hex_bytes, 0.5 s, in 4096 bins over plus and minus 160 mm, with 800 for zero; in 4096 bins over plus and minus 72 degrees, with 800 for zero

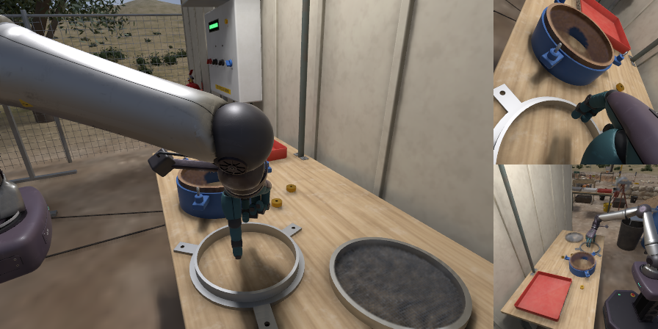R -26 297 407, -1 100 0, 3 0 100, 80, tips 15 -2 125, 23 91 126, 6 96 126, -10 40 66, -21 39 60. Base. Camera 1162, -2 39 92, 100 4 0

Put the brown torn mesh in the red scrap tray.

8B5D2965D8047FE60B8FA8008D98047FF7138007FF6FB801800800800800800800800800800
